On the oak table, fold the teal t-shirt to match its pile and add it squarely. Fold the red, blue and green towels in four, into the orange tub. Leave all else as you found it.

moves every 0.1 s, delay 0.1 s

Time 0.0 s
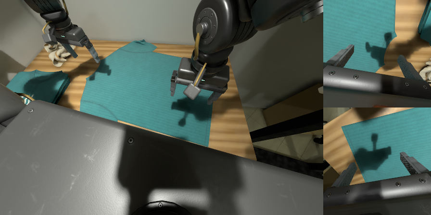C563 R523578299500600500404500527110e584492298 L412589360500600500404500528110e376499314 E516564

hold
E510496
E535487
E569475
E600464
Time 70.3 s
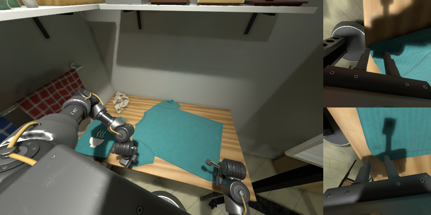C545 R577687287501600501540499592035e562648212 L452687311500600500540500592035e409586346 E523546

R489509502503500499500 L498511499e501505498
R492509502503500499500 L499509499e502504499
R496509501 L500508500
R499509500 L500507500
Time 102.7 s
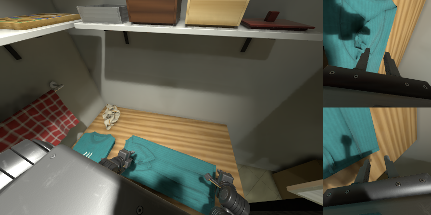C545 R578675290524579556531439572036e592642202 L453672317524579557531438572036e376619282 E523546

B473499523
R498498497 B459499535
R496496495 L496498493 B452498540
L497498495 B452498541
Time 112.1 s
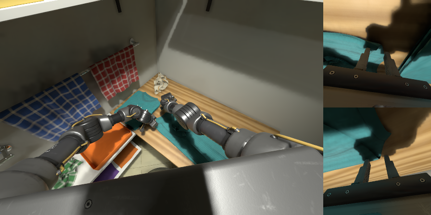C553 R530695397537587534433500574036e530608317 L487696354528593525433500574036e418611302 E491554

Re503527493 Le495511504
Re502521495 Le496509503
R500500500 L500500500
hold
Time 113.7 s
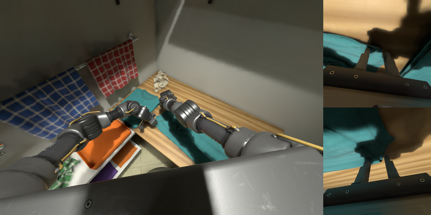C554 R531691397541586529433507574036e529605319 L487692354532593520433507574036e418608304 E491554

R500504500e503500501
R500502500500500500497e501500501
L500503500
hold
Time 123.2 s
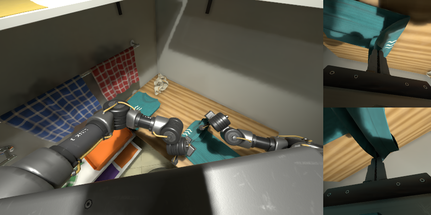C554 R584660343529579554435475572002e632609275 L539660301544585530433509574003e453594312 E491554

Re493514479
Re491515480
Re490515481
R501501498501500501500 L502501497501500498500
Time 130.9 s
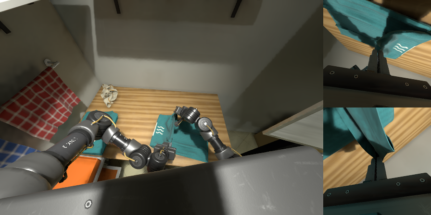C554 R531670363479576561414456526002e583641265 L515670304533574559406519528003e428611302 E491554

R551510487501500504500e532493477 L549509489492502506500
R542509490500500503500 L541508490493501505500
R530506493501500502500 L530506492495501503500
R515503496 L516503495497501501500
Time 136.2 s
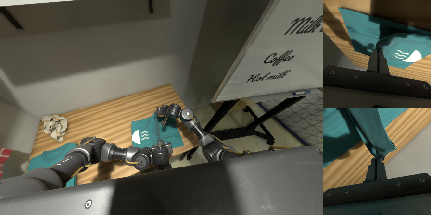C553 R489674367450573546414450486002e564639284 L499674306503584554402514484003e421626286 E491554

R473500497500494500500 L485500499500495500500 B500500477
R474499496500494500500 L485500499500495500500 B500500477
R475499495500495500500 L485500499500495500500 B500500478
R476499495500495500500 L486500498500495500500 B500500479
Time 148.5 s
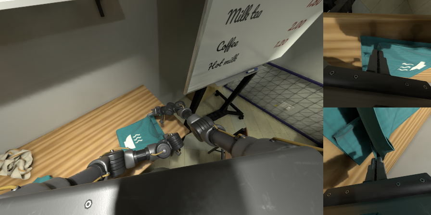C553 R473693372425564517434433465002e550623309 L502693317473591532412490454003e445635273 E491554

R502507502498500503500 L504508501502500495500
R499506500498500503500e485476523 L504506501503500495500
R503504502498500503510e482470525 L505504502503500495508
R508501504499500501509 L505503502
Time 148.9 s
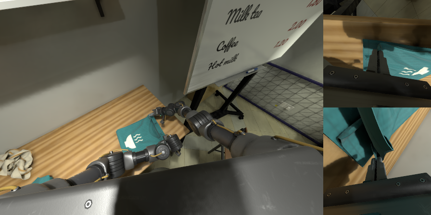C554 R473696372422561516438429467002e546617315 L503696317478591534412496454003e444635271 E491554

R509499505499500500520 L505501502501500499519
R507498503e508503499 L506499502
R506497503500500500513e512506497 L505499502500500499500
R507497503 L505499502501500498500
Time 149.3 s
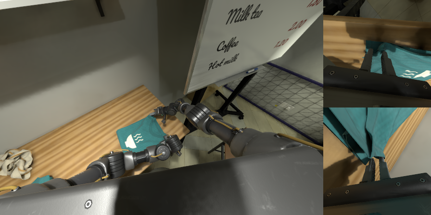C554 R476695374422560515438428468018e545612319 L505696318481591536411500453022e445635271 E491554

R508497503 L504498502502500497504
R508497505 L504497502502500496500
R510497506 L503495502502500495500
R513491508 L503490502502500495500
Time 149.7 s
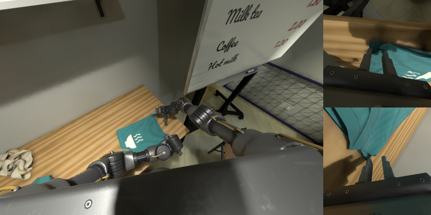C553 R480695375422560515438428468024e549613319 L507696319484591538412504453026e445635271 E491554

R517486508500500500503 L503485502503500495500
R518481508 L503482501503500496500
R516481507e519508495 L502483500502500496500
R509489504e509504497 L501489501
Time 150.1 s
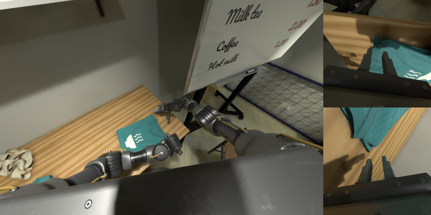C554 R486689379422560516438428468027e557615318 L509690319490591541412512454026e441635272 E491554

R503495502
L499499500
R500500500
hold
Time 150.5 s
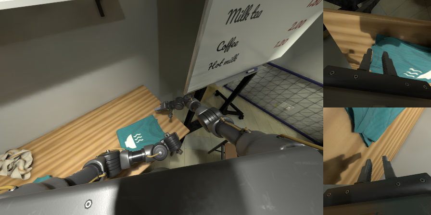C554 R488686380422560516438428468027e560616317 L509687319492591542412514454026e440635273 E491554

hold
hold
hold
hold
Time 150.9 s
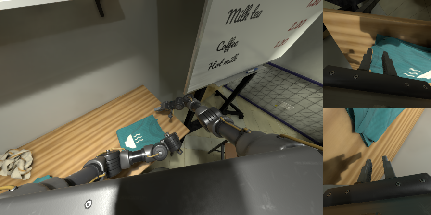C553 R488687380422560516438428468027e559616317 L509687319492591542412514454026e440635273 E491554

hold
R499500499
hold
hold
hold
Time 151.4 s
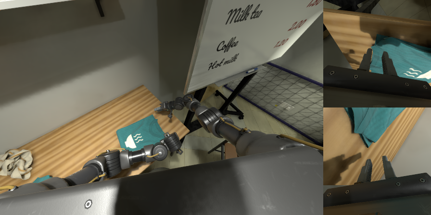C553 R488687379422560516438428468027e559616317 L509687319492591542412514454026e440635273 E491554

hold
B500500506
B500500518
B500500532
R497500500 L498500500 B500500544
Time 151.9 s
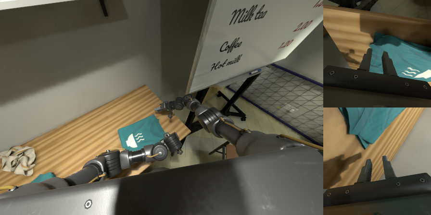C553 R487687379422560516439428468027e560616316 L508687319492591542412514454026e440635273 E491554

L497500500 B500500554
B500500564
R499499500 B500500569
B500500573
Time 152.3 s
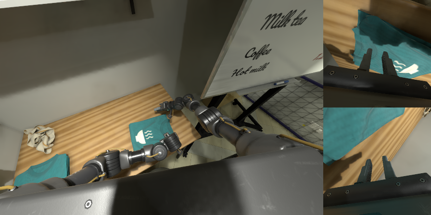C554 R487687379422560515438428468027e562616315 L508687319492591541412514454026e441635274 E491554

B500500574
R499500499 L499500499 B500500574
B500500572
B500500567
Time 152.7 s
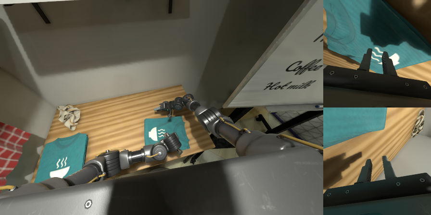C554 R487686379422560515438428468027e562616315 L508687319492591541412514454026e441635274 E491554

R501500500 B500500559
L501500500 B500500550
B500500538
R502499500 B500500527
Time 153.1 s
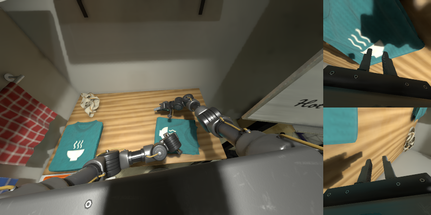C554 R487687379422560515438428468027e561616316 L508687319492591541412514454026e440635273 E491554

B500500513
R503500500 L502500500 B496500501
B486500490
B473501480
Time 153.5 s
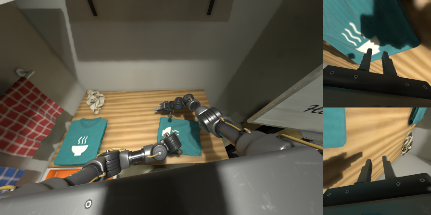C554 R488687379422560515438428468027e559616317 L509688319492591541412514454026e440635272 E491554

B461501471
R502496495 L502497494 B451502466
B444502462
B439502459
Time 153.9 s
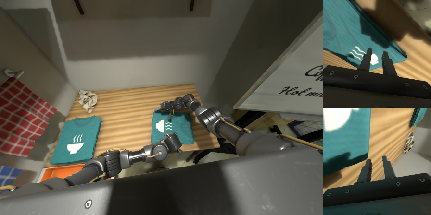C554 R488687379422560515438428468027e557616321 L509687319492591541412514454026e438635274 E491554

B439502459
B443502460
B447502464
B457501471
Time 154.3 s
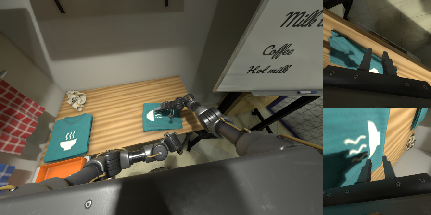C553 R488686380422560516438428468027e557616321 L509687319492591542412514454026e439635275 E491554

B468501479
L498501503 B482501487
R497503503
hold
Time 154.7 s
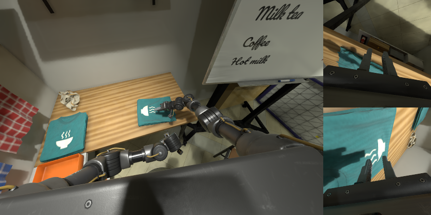C553 R488686380422560516438428467027e559617319 L508687320492590542412514454026e439635275 E491554

hold
hold
hold
hold
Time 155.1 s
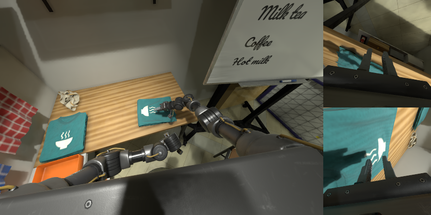C554 R488687379422560515438428468027e559616317 L509687319492591541412514454026e440635272 E491554

hold
hold
hold
hold
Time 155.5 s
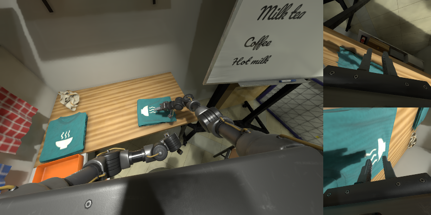C554 R488687379422560515438428468027e559616317 L509687319492591541412514454026e440635272 E491554

hold
B500500500 E504497
E518488
E533478
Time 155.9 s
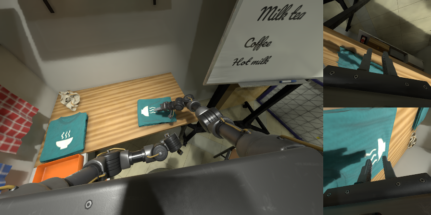C553 R489687380422560516438428468027e560617316 L509687319493591542412514455026e440635273 E492554

E537476
hold
hold
hold
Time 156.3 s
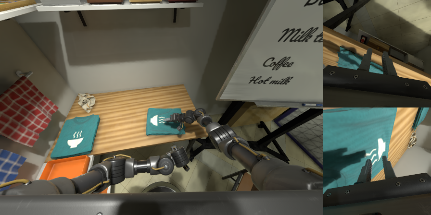C548 R508688378425560527434428477027e570618306 L521689316498591542407514467026e446637279 E500549

hold
hold
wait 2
R503499499501498497497 L495499503500503501500
R505499498503496494500 L490498507499506503497
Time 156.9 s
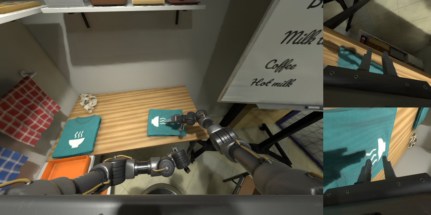C548 R509688378425560527434428477027e571618305 L521689315499591542406514468026e446637280 E500549

R508499497504495491500 L486498510498508504500
R508498497504494490500 L485498511498510504497
R510497497505493489500 L483497513498511504500
R511498496506492488497 L481498514498512505500
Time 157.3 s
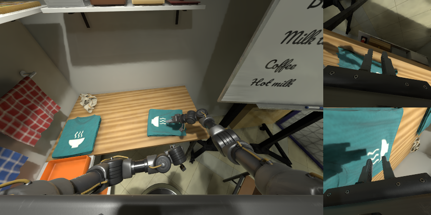C548 R512688377430567525429437470024e574620304 L517688319499591540403509477022e442638279 E500549

R512499495506491487500 L480498515498513506500
R513499496506491486500 L479498516498514506497
R513498497507491485500 L479497517498514506500
R513498496507491485497 L479497517498515507500
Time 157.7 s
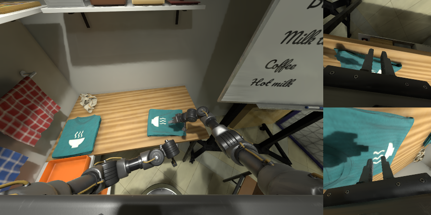C548 R517687376440577524423453457021e578620302 L509687325499593538400501495019e437639276 E500549

R513498496507490485500 L479497518498515507500
R513498497507490484500 L480498517497516507500
R513498498507490484500 L481499517497515507500
R512498497507490484497 L481498517497515507496
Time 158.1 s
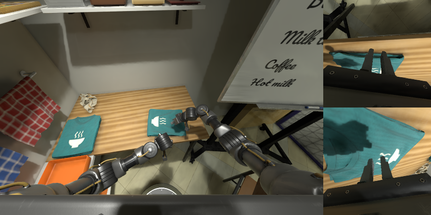C548 R522686374455586525422475442018e582619302 L500686332498594535402492517019e434640273 E500549

R510498498507491485500 L483498517497515507500
R509499498506491486500 L485499516498514506495
R508499499506491486500 L487499516498514506500
R507500499506491487500 L488499515498513506500
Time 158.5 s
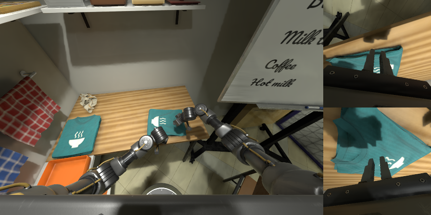C548 R527686373470591528428498431015e584618303 L493686339496595532409484538014e435640273 E500549

R505500499503491490500 L491499514498512504500
R504501498500490493500 L493500513497511503500
R502501498499490495500 L494501512497511502500
R502501498499490496500 L494501513498510502500
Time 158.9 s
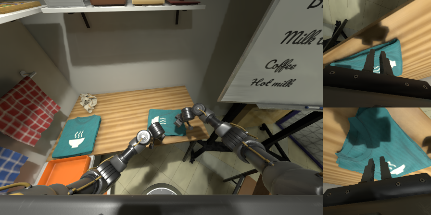C548 R529686373480593529438511422015e585616304 L490686345496596529418480553014e437640274 E500549

R502502498499490496500 L494502513498509502500
R502502498499491496500 L494502514498509501500
R502502498499492496500 L494502514498509501500
R503503498499492496500 L494503513498508502500
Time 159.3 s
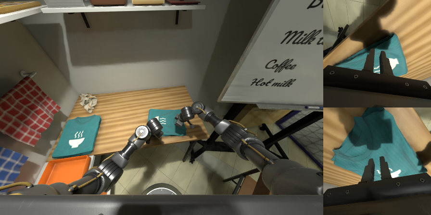C548 R530686372481595526450513414015e584614307 L487686350497596526426480565014e440639277 E500549

R502503498499492496500 L495503513498508502500
R502504499499492496500 L496504512498508501500
R502504499499492497500 L496503512498508501500
R502504498499491497500 L496504511498509501500
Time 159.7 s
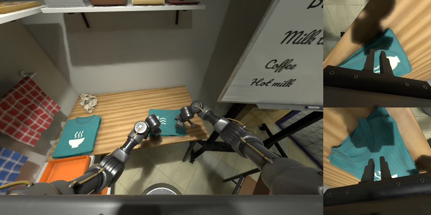C548 R531688371484596522461514409015e582612309 L485688355498597524435481573014e441637280 E500549

R502505498499491496500 L496504512498509502500
R501505499499491495500 L496505511497509502500
R501505499498490495500 L496506511497510502500
R501506499498489495500 L496506511497511501500
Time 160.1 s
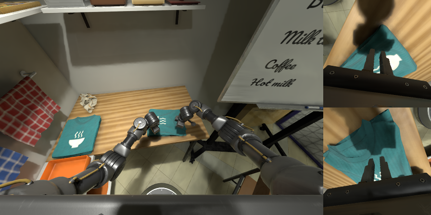C548 R532690371486597519473515405015e580610311 L484690360499598521445482582014e442634285 E500549

R502506499499489495500 L497506510497512502500
R502506499499488495500 L498505509497512502500
R502506498498487494500 L498506507497513502500
R502507498498486494500 L498506507496515502500
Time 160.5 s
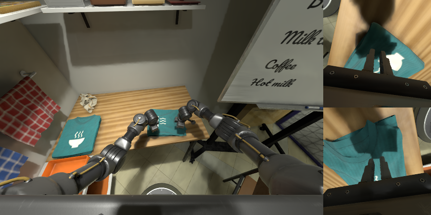C548 R532692370491598515489514402015e577608313 L482692364499599517460485590014e443630291 E500549

R501506499498484493500 L497507507496516503500
R501507500498484493500 L498507506496516503500
R501510500498489495500 L498510505497511502500
R501513500 L499513506498505500500
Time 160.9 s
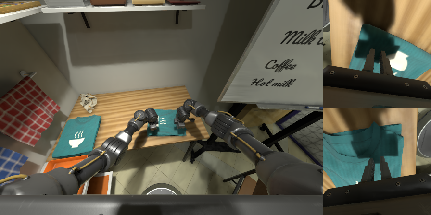C548 R533695370497599511512511401015e570605316 L482695367498599511480489597014e444625298 E500549

R500517500499499499500 L499517505498501500500
R500519500498500499500 L500518504498499500500
R499517501 L500516504498499500500
R499513501499500500500 L499513503
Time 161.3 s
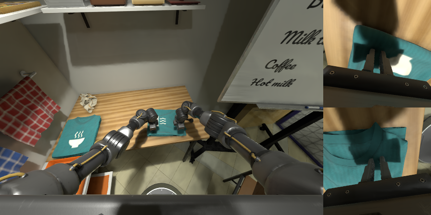C548 R533702370499600508516508402015e562605317 L481702369498600508484492598014e447620304 E500549

R500507501500500500497
R500502500500500500508
hold
R500503501500501500510
